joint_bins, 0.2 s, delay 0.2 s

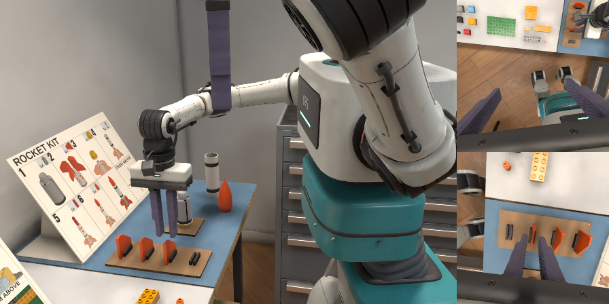R joints 77 26 -82 98 -101 94 -4, 446 -80 89, 0 0 -100, 97 -25 0, 22. L joints 144 38 -90 98 -40 114 -109, 301 169 472, 0 0 -100, 0 -100 0, 128. Torso joints 346. Base. Camera 292 736 590, 0 -93 -35, -100 1 -3

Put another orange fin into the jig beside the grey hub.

122 128 124 126 122 122 127 43 128 128 128 128 128 128 128 255 128 128 128 128
